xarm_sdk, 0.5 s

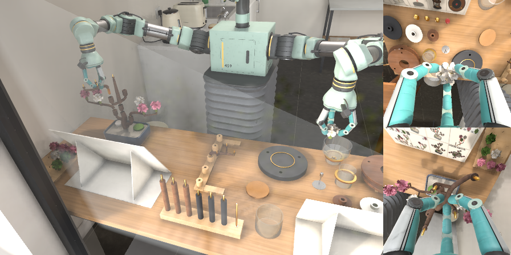R 504 -502 1067, 9 9 -99, -20 -98 -10, 8, tips 0 -15 146, 9 5 145, -9 5 144. L 477 433 1021, 0 0 -100, 65 -76 0, 34, tips 0 25 146, 23 -13 146, -21 -12 146. Base. Camera 1324 362 1577, -73 -38 -57, -41 91 -8
right.set_servo_cartesian([504.0, -501.8, 1067.3, -174.2, -3.9, -11.8])
right.set_gripper_position(45)
right.move_thumb(0.0, -14.5, 145.7)
right.move_index(8.8, 5.0, 144.6)
right.move_middle(-9.3, 5.1, 144.3)
left.set_servo_cartesian([477.5, 432.6, 1021.1, 180.0, 0.0, 40.8])
left.set_gripper_position(204)
left.move_thumb(0.0, 24.9, 146.3)
left.move_index(22.9, -12.6, 145.9)
left.move_middle(-21.0, -11.9, 146.0)
base.move(0.0, 0.0, 0.0)

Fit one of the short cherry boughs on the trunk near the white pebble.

right.set_servo_cartesian([506.1, -502.3, 1058.8, -176.1, -1.7, -13.6])
right.set_gripper_position(89)
right.move_thumb(1.0, 13.5, 126.7)
right.move_index(-12.2, -17.0, 123.6)
right.move_middle(4.6, -10.9, 132.3)
left.set_servo_cartesian([477.5, 432.6, 1021.0, 179.9, 0.1, 40.8])
left.set_gripper_position(114)
left.move_thumb(1.0, 12.3, 141.0)
left.move_index(8.0, -1.5, 138.8)
left.move_middle(-9.8, -4.2, 141.0)
base.move(0.0, 0.1, 0.0)
